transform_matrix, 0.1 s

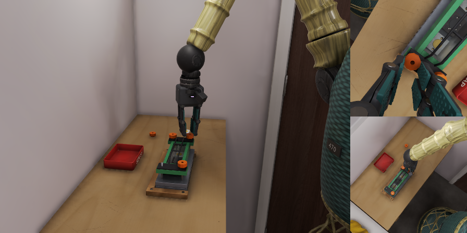R 535 -274 986, 1 1 -100, 99 15 1, 24. Camera 631 663 1364, -5 -94 -34, -100 5 1
matrix: -0.151 0.989 0.008 0.535 0.989 0.151 0.007 -0.274 0.006 0.009 -1.000 0.986; gripper: 0.024

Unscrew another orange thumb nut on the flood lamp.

matrix: 0.355 0.935 0.010 0.526 0.935 -0.355 0.003 -0.272 0.006 0.008 -1.000 0.986; gripper: 0.039
